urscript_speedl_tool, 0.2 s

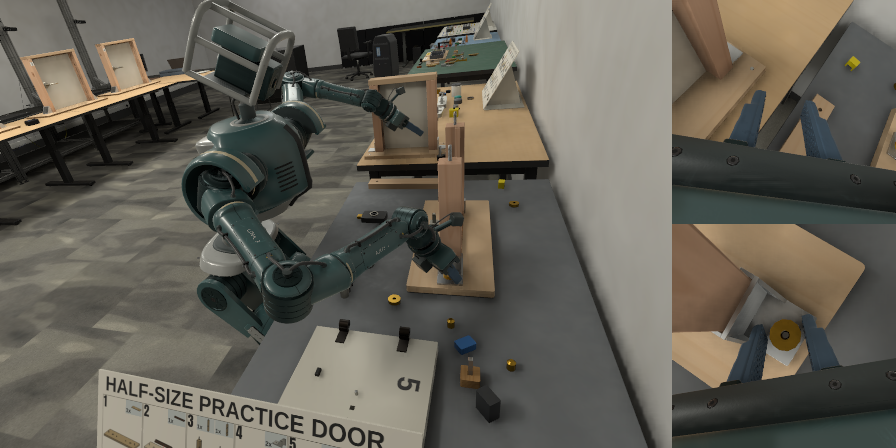R 187 593 777, 44 86 24, 46 1 -89, 37. L 237 443 1446, 76 64 10, 13 -1 -99, 38. Base. Camera 1378, -7 48 88, 99 14 0

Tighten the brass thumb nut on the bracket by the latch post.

speedl(in_tool([0.001, 0.001, -0.003, 0.86, 0.01, -1.42]), a=5) # right
rq_move(155) # right
speedl(in_tool([0.000, 0.000, 0.000, 0.00, 0.00, 0.00]), a=5) # left
rq_move(168) # left
set_base([0.000, 0.000, 0.00])
